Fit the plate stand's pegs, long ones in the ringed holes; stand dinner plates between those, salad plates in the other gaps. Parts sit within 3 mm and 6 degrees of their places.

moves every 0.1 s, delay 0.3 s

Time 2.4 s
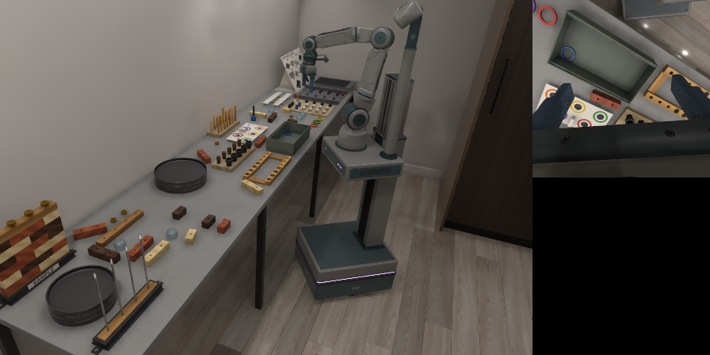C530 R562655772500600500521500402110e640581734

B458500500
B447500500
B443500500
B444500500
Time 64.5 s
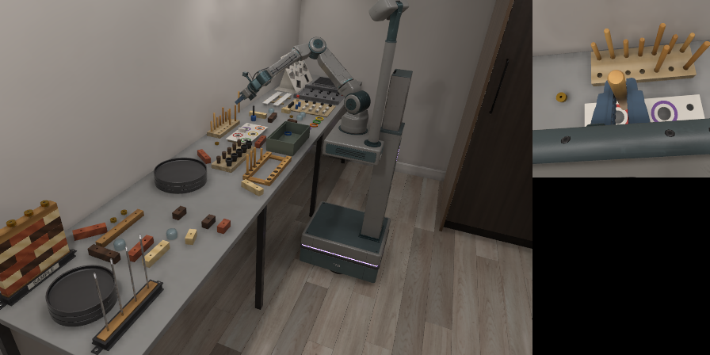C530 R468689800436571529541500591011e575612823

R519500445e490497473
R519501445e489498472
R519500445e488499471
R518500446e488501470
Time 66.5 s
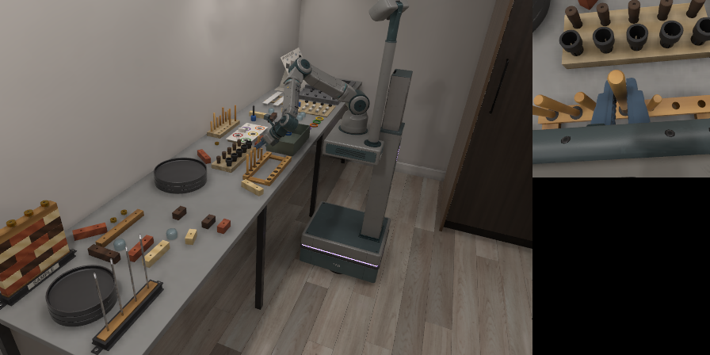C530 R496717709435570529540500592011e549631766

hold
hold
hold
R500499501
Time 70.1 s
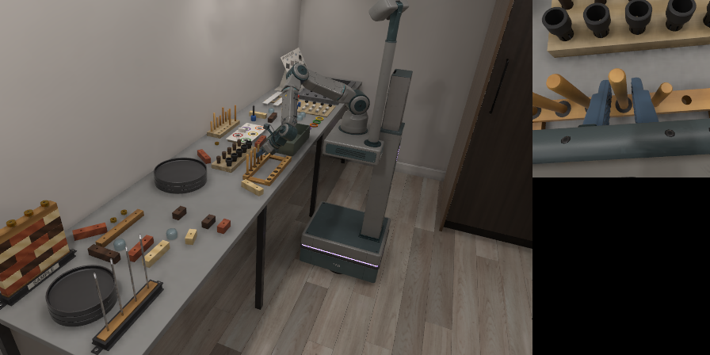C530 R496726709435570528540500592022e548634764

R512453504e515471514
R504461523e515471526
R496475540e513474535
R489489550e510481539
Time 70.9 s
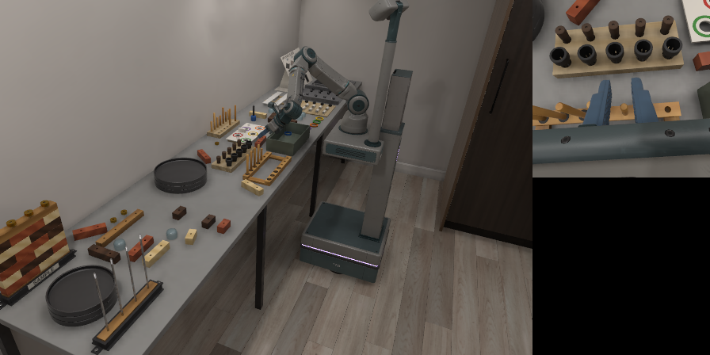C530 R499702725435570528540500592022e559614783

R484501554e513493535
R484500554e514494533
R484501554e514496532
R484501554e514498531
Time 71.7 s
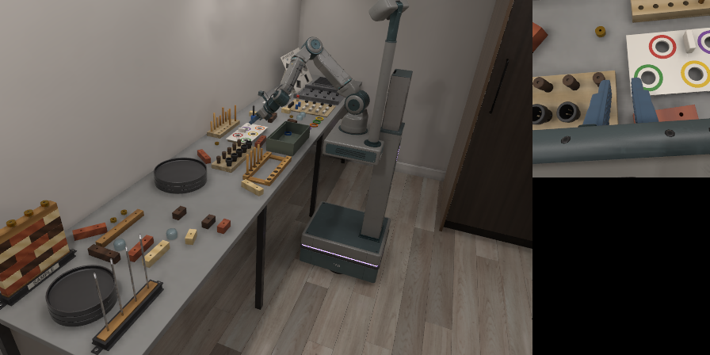C530 R487703771435571528540500592022e571609812

R484501554e512504524
R484501554e511505523
R484500554e510506521
R484500554e508507520
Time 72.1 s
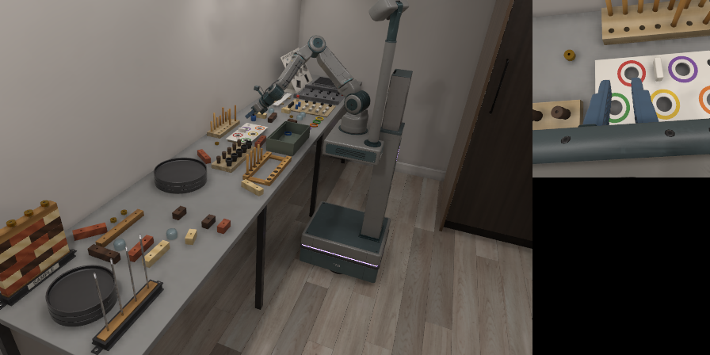C530 R481703794435570528540500592022e577610822

R484501554500501499500e507509519
R484501554e505510518
R484501553500500500500e505511517
R485501553e503512516
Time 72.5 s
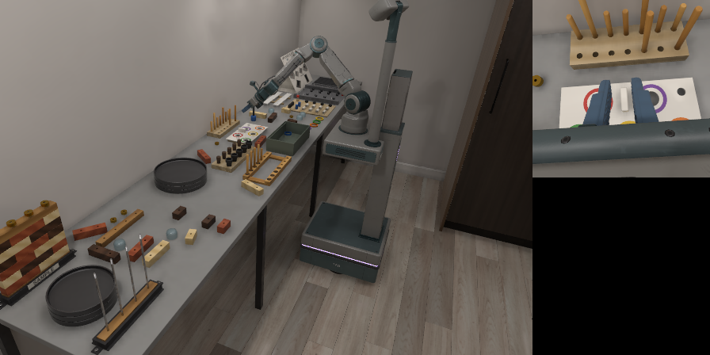C530 R475703817435571528540500592022e580613831

R487501548e502512514
R489500538e501510511
R492499525e500508508
R496500512
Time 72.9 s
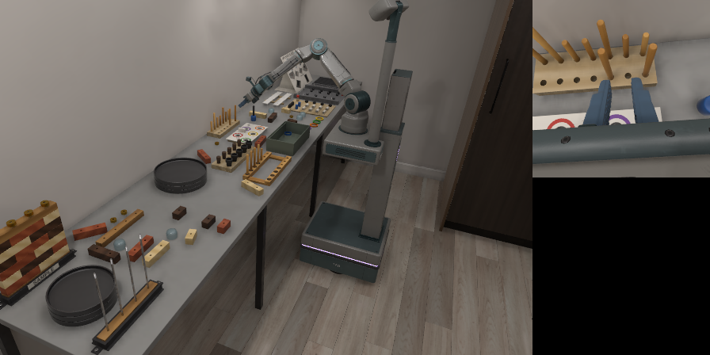C530 R469704840436571528540500592022e582618837

hold
hold
hold
hold
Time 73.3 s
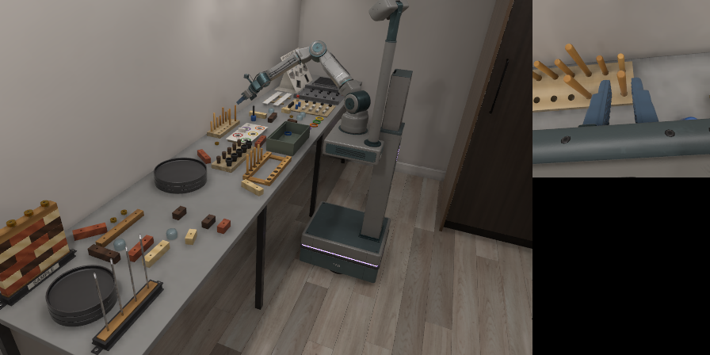C530 R467704849435571528540500592022e582621840

hold
R501500499
hold
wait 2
R496510501
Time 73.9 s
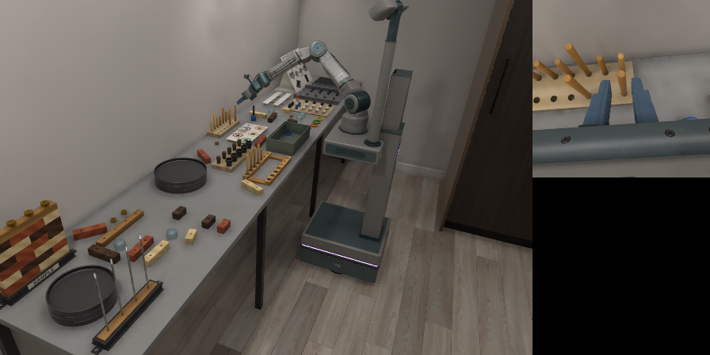C530 R467704849435571529540500592022e582620840

R492520503
R488530505
R486533505
R488532505e485528506
R490528504
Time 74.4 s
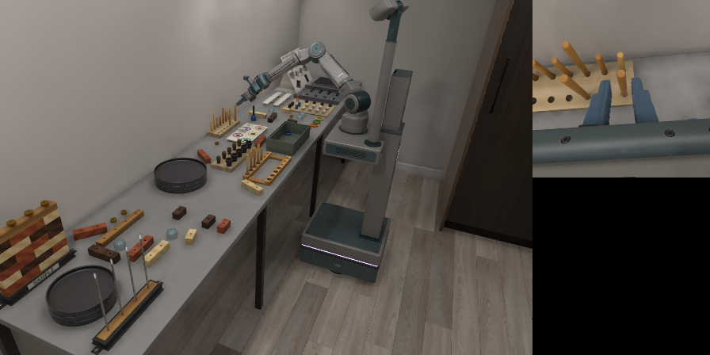C530 R465709850435571529540500592022e578626840

R492522505
R493517502
R496510501
hold
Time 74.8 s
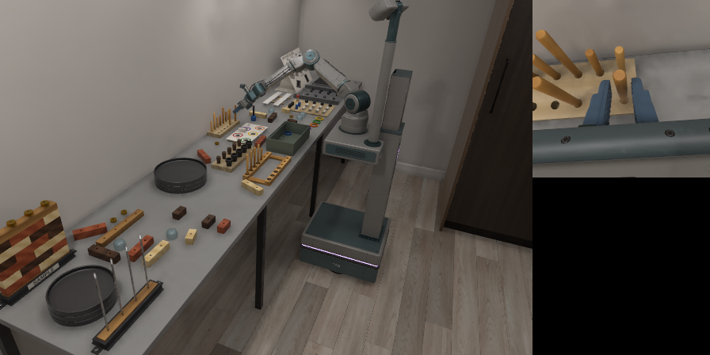C530 R460722852436571529540500592022e572636842

hold
R500499500500500500478
hold
hold
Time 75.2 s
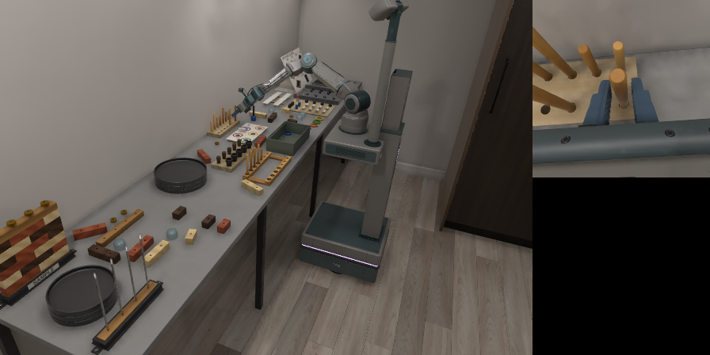C530 R459726852435571529540500592022e571638842

hold
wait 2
R501485500
R501468500e508481496
R501453500e512474495
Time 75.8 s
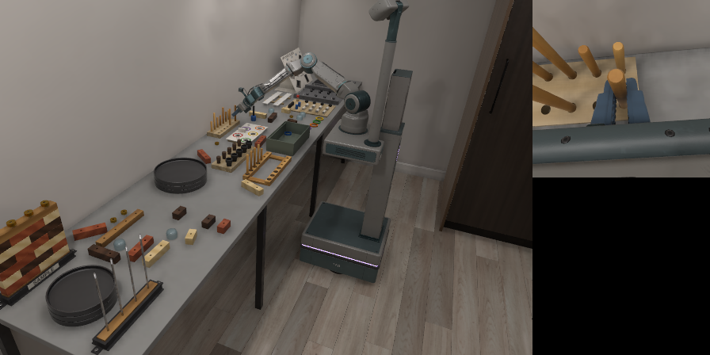C530 R458726852435571529540500592011e571638842

R501448499e514473494
R502444493e515471492
R506447485e515471491
R511458473
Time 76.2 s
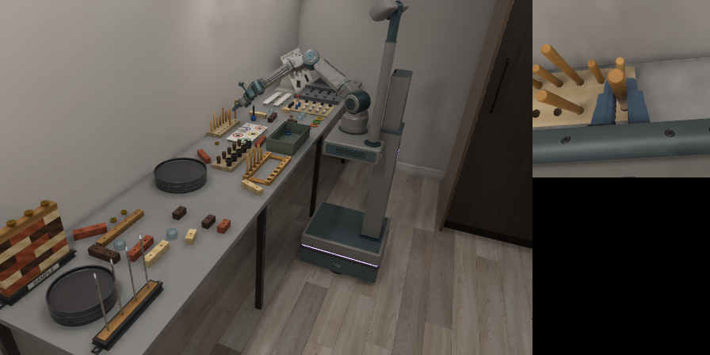C530 R459712853435571529540500591011e576628840

R516471460
R519484451
R520494447
R521500447e504481479
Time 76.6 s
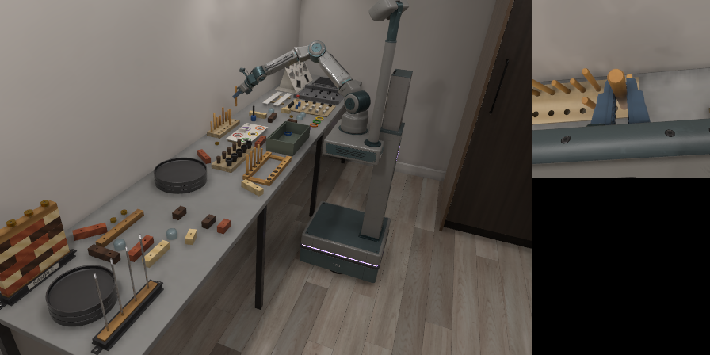C530 R462692844435571529540500591011e582615834

R521500447e503484480
R522500448e502485480
R521500447e500487478
R521500447e499489478
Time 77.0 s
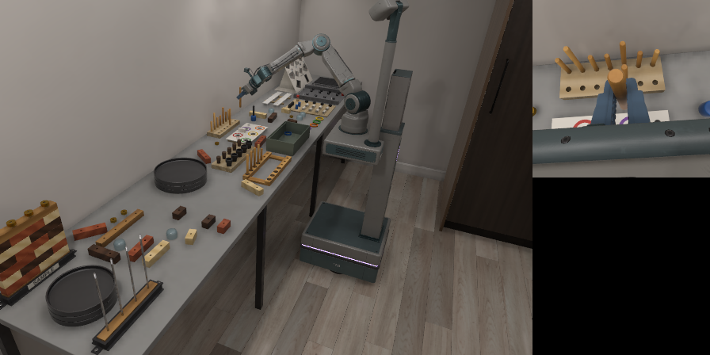C530 R470689822435571529540500592011e583606825

R521500447e498491478
R522500447e497492478
R521500447e495493477
R521501447e494495476
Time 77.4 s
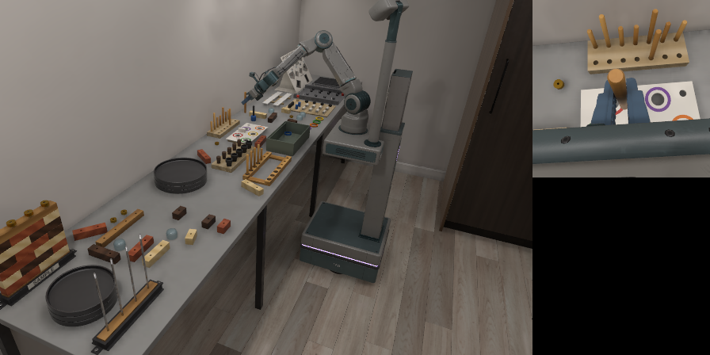C530 R478689799435571529540500592011e583601815

R521500446e493497476
R521500446e492498476
R522500447e490499475
R522500447e489501474
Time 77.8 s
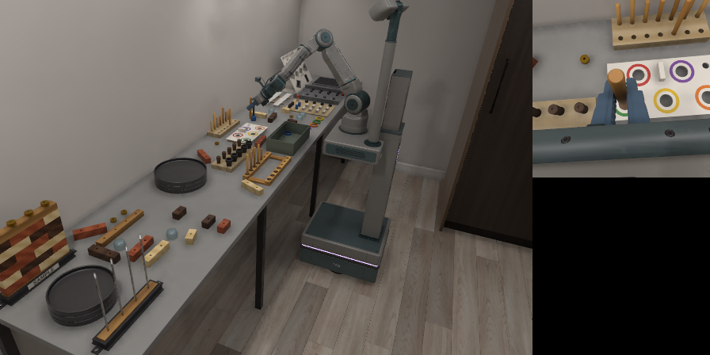C530 R486689776435571529540500592011e580599805

R521500447e489503473
R521500447e488505471
R521500448e488506470
R521500448e488507469
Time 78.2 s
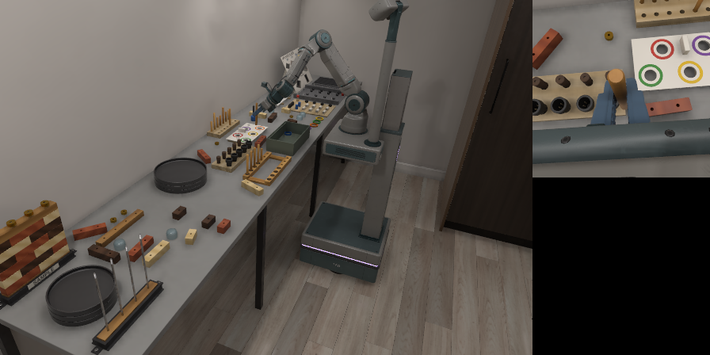C530 R495689753436571529540500592011e576599794

R521500447e488509467
R521500447e489511465
R521500447e490512463
R521500447e491513462
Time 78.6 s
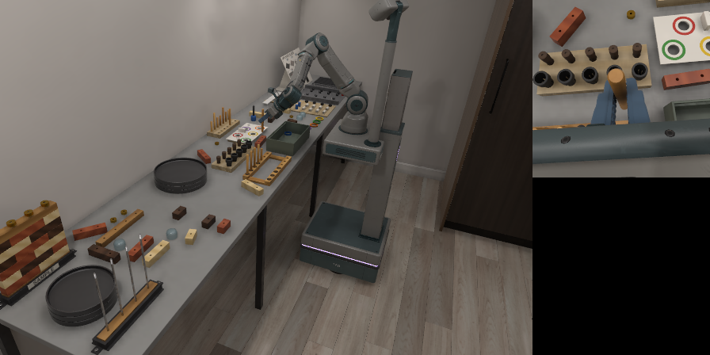C530 R503689731436571529540500591011e570602781

R521501447e493514460
R521508449e493518459
R519518453e492523459
R514533464e489527464
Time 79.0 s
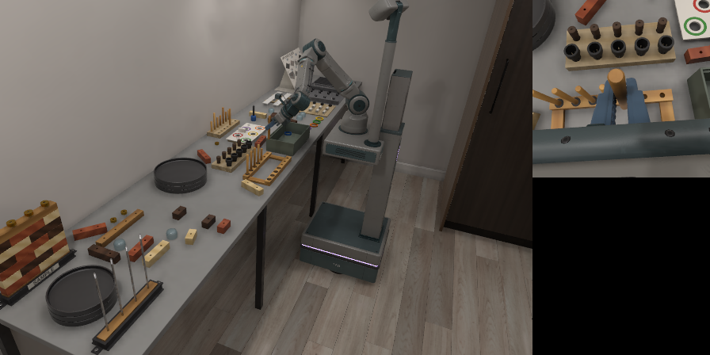C530 R511689708436571529541500591011e566608765

R509544476e488529470
R505547488e488528479
R502544496e489525486
R500537500e491520491
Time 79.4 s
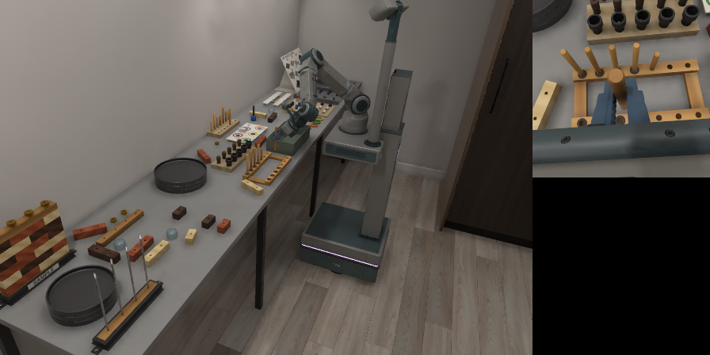C530 R518699690436571529541499591011e561619750

R500528501e493516493
R500515501
hold
R501500500
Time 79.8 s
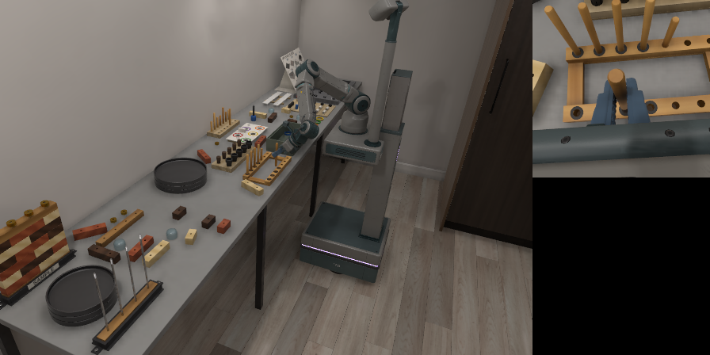C530 R518716688436571529540499591011e557628745

hold
hold
hold
R500500501
hold
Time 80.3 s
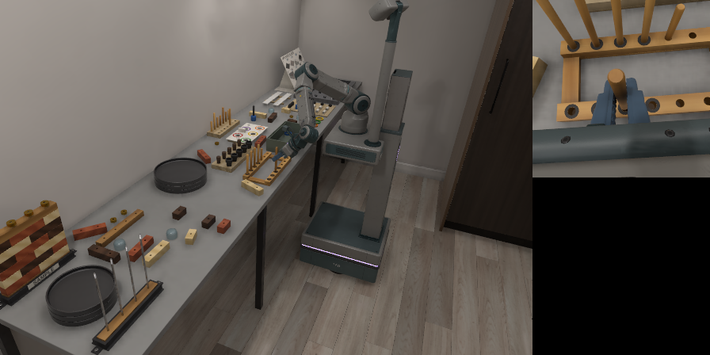C530 R518719688436571529540500591011e557628744

R500499501
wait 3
R500501500
R501503500
R501505500
R501505500
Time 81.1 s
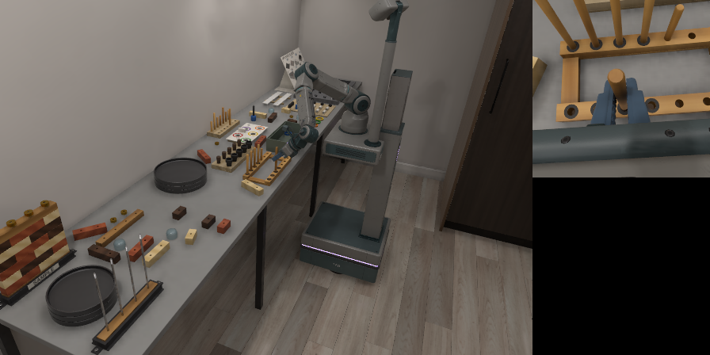C530 R518719688436571529540500591011e557628745

R500505500
R500506500
R500506500
R500505500
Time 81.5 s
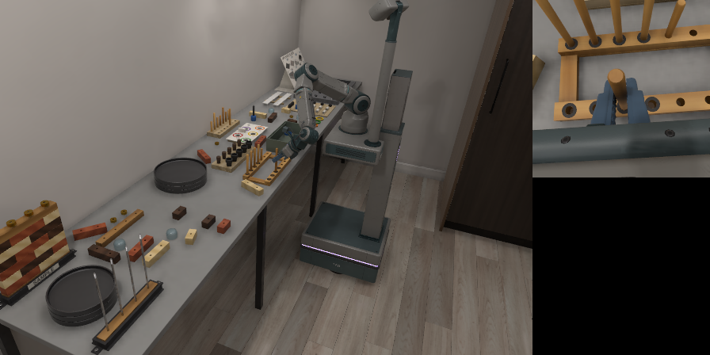C530 R519721688436571529540499591011e556629744

R500505500
R500506500
R500506500
R500506501
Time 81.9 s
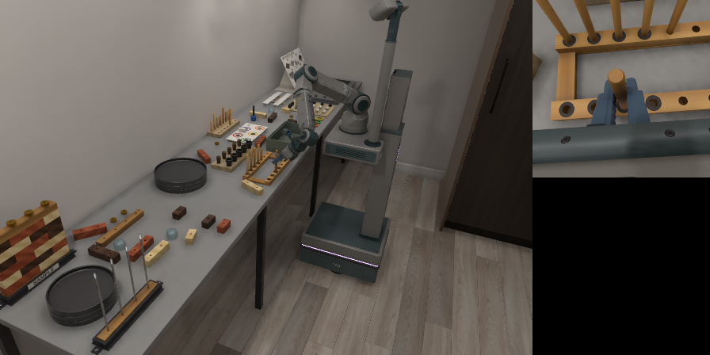C530 R519724688436571529540500591011e556631743

R500505501
R500505501
hold
R500500500
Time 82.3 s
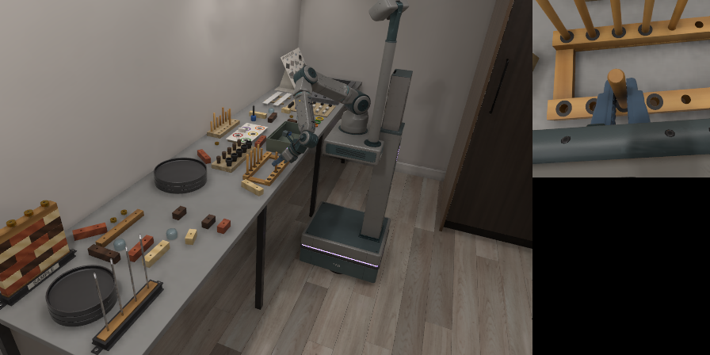C530 R519726688436571529540500592011e556632742

hold
hold
hold
hold
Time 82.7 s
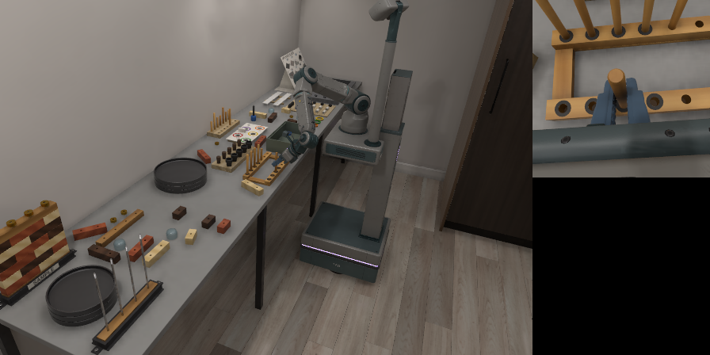C530 R519726688436571529540499592011e556632742

hold
R500500500500500500511
hold
hold
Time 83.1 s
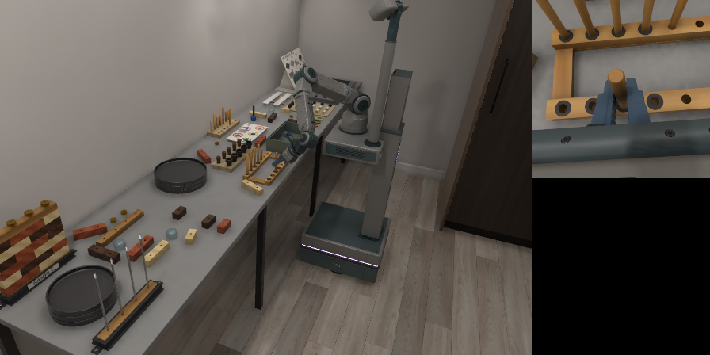C530 R519726688436571529540499591011e556632742

hold
R500499500
R504488499
R509474497
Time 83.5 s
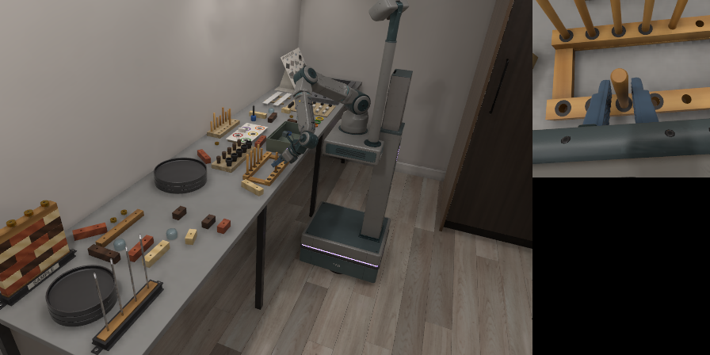C530 R519726688436571529540499592022e556632742

R513459497
R515452498e514471510
R506456512e511471521
R495467530e507472532
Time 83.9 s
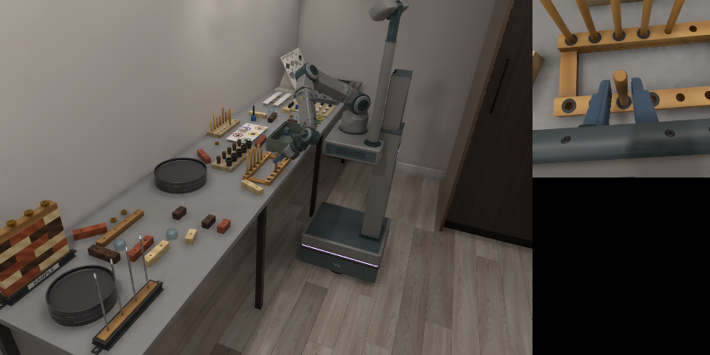C530 R522716687436571529540500592022e559626743

R483481544e503476539
R477493549e501481540
R475500551e500486540
R475502551
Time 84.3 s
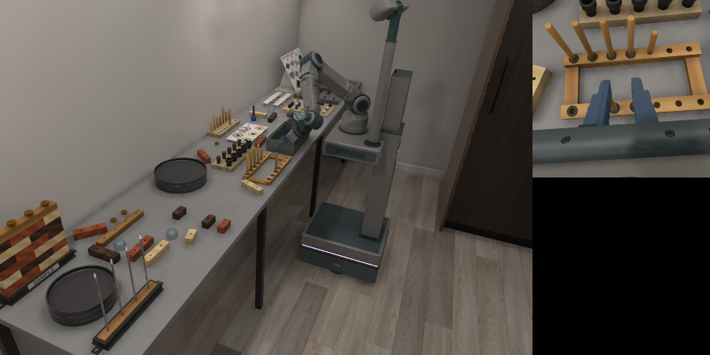C530 R521702697436571529540500592022e563614755

R475501551
R474501551500500501500
R475501552e506491536
R475500552e506493536
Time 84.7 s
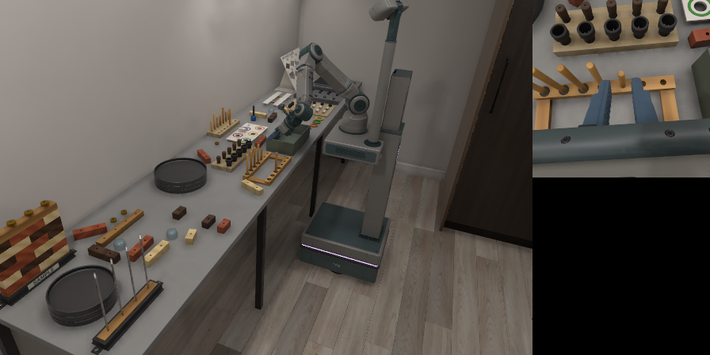C530 R511702719436571529540500592022e564608772

R475500551e507494534
R475501551e508495532
R475501551e508497530
R475501551e508498529
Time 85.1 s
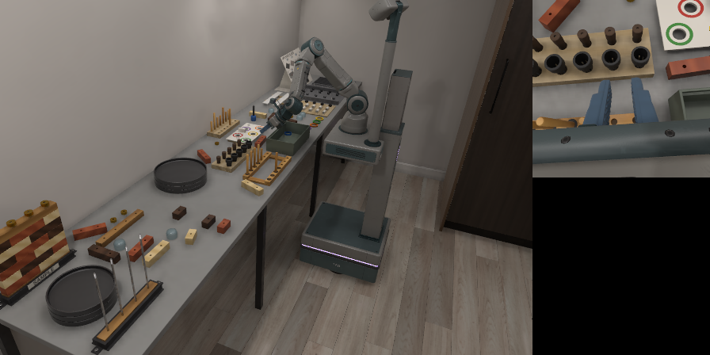C530 R501702741435571528540500592022e567605786

R474500551e507499528
R474500551e506501527
R475501551
R475501551
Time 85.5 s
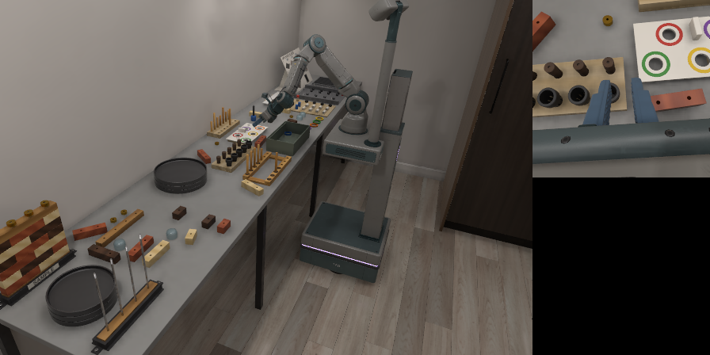C530 R491703763435571528540500592022e571604799

R475500551
R475501551
R475501552e502509524
R475500552500500500500e501511524
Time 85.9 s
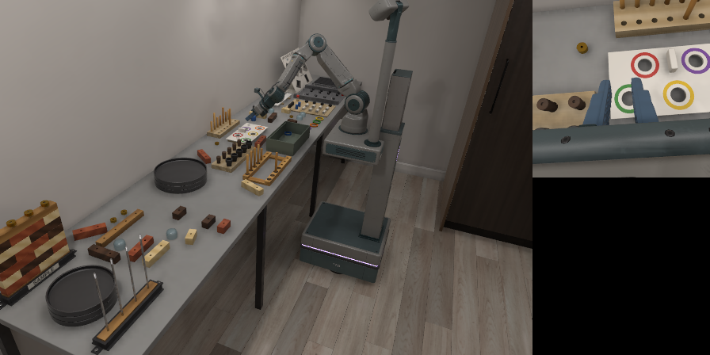C530 R481703785435571528540500592022e573605809

R475500551e500512522
R475500550
R475501550
R475500549
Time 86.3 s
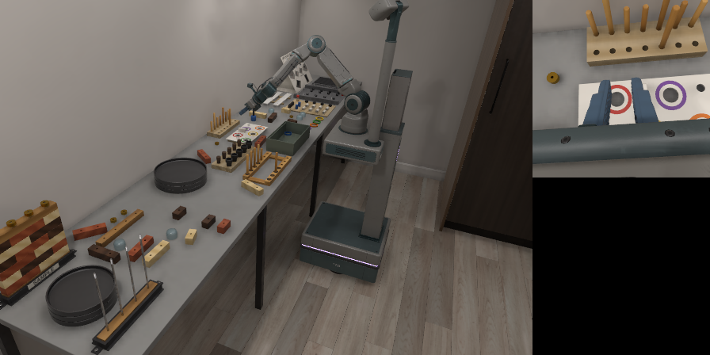C530 R471703807435571528540500592022e574610818

R479501542
R484500532
R491500519
hold
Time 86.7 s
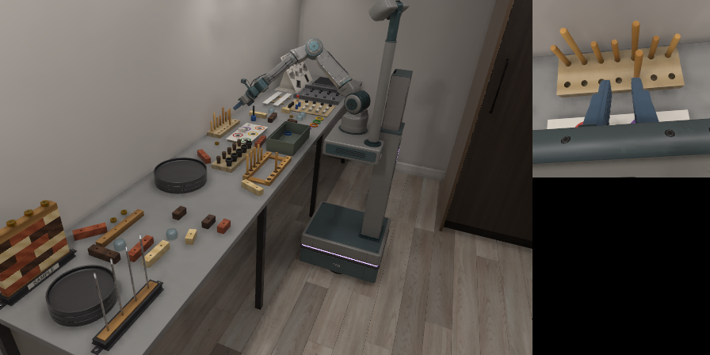C530 R461704828435571528540500592022e573615825

hold
hold
hold
hold
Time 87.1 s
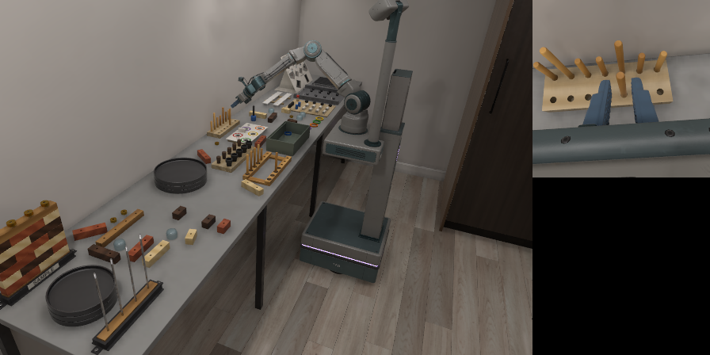C530 R459704833435570528540500592022e572617826

R495514502e493513505
R489529504e485524507
R485541506e480532506
R484541506e480533504
R487535505e483530503
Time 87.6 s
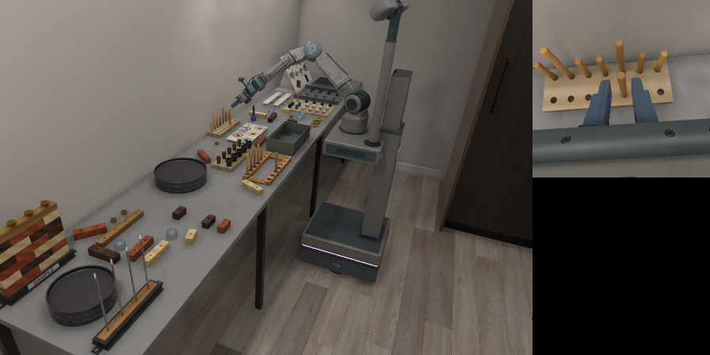C530 R458708833435570529540500592022e570622828

R490526504
R495514502
hold
hold
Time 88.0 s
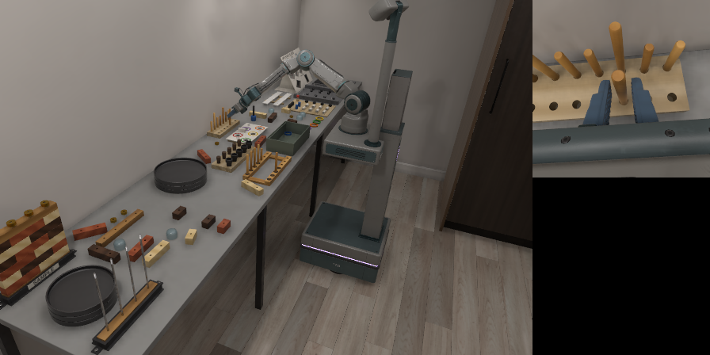C530 R452724836435571528540500592022e562634829

R501500500500500500478
R500500500
hold
hold
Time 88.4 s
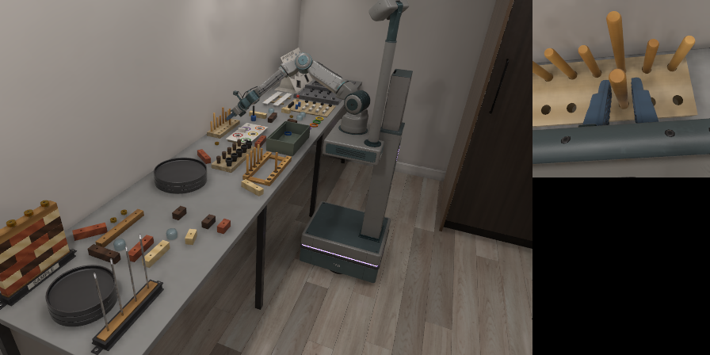C530 R451726836435570528540500592022e562635829

hold
hold
R500485500
R500469500
R501454500e513475497
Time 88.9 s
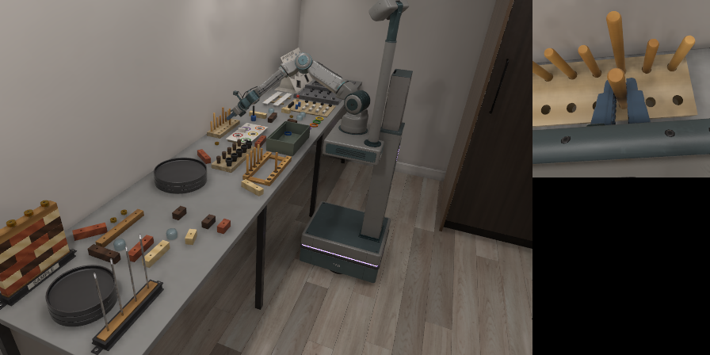C530 R451726836435570528540500592011e562635829

R501448499e515474498
R503446495e516473496
R506448487e516473493
R511457475
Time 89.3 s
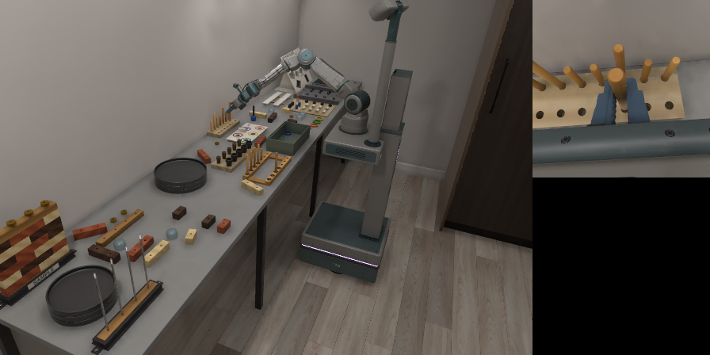C530 R451709836435570529540500592011e567626828

R516468463
R520483453
R522494449
R522499449
